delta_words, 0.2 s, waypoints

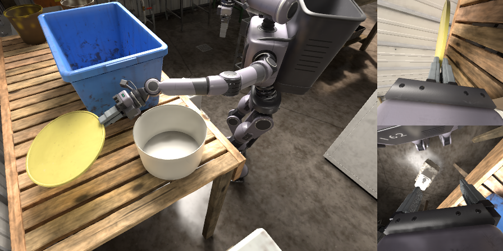R 197 502 1154, 0 100 0, -23 0 -97, 94. L -282 561 537, -80 34 -50, 27 94 21, 9. Camera 774, 2 73 68, 100 -2 0

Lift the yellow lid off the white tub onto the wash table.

R right 0 L left 6 down 21 away 11 tipaway 1 ccw 9 tipright 2 close 8
